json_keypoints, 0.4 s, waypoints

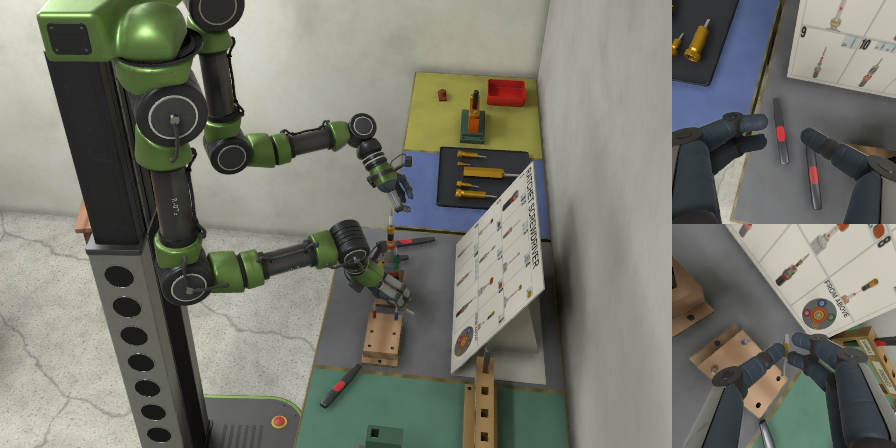R 489 -65 969, 67 -2 -74, 58 -60 55, 3, tips 0 -7 146, 12 17 146, -12 9 146. L 522 280 983, 58 0 -82, 0 -100 0, 32, tips 0 25 130, 12 -24 131, -12 -24 131. Base. Camera 424 -1361 2223, -4 78 -62, 100 4 -2
{"right": {"points": [407.6, -61.7, 1057.9, 481.9, -57.6, 963.0, 495.3, -71.6, 975.7], "thumb": [0.0, -7.1, 145.6], "index": [11.5, 16.9, 146.4], "middle": [-11.5, 9.3, 146.1]}, "left": {"points": [452.6, 279.2, 1081.6, 521.7, 253.6, 983.4, 521.5, 305.4, 983.5], "thumb": [0.0, 25.1, 129.5], "index": [11.5, -23.6, 130.9], "middle": [-11.5, -24.0, 130.9]}, "base": [0.0, 0.0, 0.000]}

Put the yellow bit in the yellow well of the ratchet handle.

{"right": {"points": [402.3, -67.7, 1060.1, 491.6, -42.2, 983.5, 503.5, -43.4, 999.5], "thumb": [0.0, -3.6, 144.3], "index": [11.5, 16.8, 146.4], "middle": [-11.5, 3.0, 143.4]}, "left": {"points": [452.7, 279.0, 1081.7, 521.8, 253.4, 983.5, 521.6, 305.4, 983.5], "thumb": [0.0, 24.5, 129.8], "index": [11.5, -23.7, 130.8], "middle": [-11.5, -24.1, 130.9]}, "base": [0.1, -0.1, 0.000]}
